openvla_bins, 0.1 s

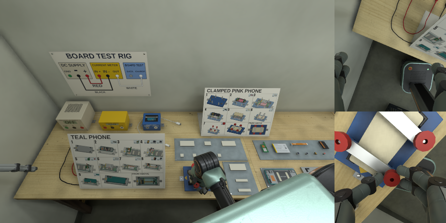R 138 338 733, 0 66 75, 65 57 -49, 23, tips 0 -19 145, 12 18 146, -12 23 146. L -524 212 509, -6 52 85, 94 -26 22, 126, tips 0 75 145, 12 -74 147, -12 -74 147. Base. Head -20 49. Camera 833, 0 -65 -76

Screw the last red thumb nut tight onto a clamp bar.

128 129 127 128 100 96 43 128 128 128 128 128 128 128 127 128 128 128 128 128 128 128 255 128 128 128 128 128 128 128 128 128 128 128 128 128 128
